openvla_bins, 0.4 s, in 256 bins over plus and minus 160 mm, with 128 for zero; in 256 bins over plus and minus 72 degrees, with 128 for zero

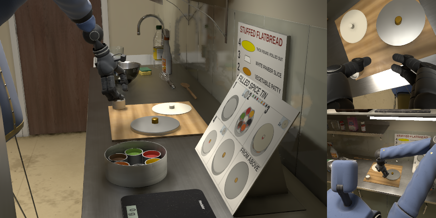R -168 -63 1628, 36 82 44, -28 55 -79, 53, tips 0 -38 169, 15 37 168, -15 37 168. Base. Camera 560, -1 -95 -30

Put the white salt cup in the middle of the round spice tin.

114 111 200 127 125 138 100 128 128 128 128 128 128 128 128 128 128 128 128
